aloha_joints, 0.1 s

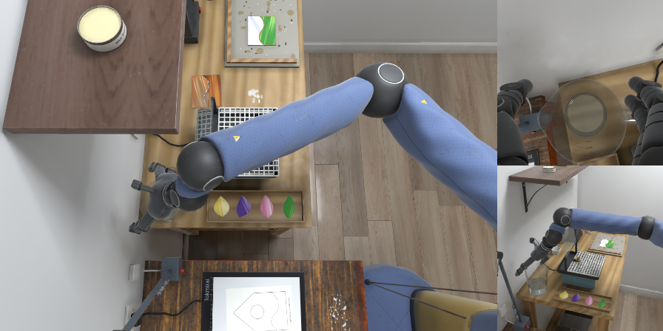R joints 78 55 -69 90 -72 -29 -138, 978 -476 1019, 58 -8 -81, -27 -96 -10, 142, tips 0 -83 177, 15 81 178, -15 82 178. Torso joints 693. Camera 710 -337 1900, 0 -25 -97, -100 0 0
[1.368, 0.963, -1.201, 1.564, -1.253, -0.509, -2.406, 0.93, 0.000, -0.083, 0.177, 0.015, 0.081, 0.178, -0.015, 0.082, 0.178, 0.693]

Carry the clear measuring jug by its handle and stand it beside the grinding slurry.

[1.360, 0.972, -1.197, 1.621, -1.290, -0.576, -2.227, 0.93, 0.000, -0.083, 0.176, 0.015, 0.082, 0.178, -0.015, 0.082, 0.178, 0.693]
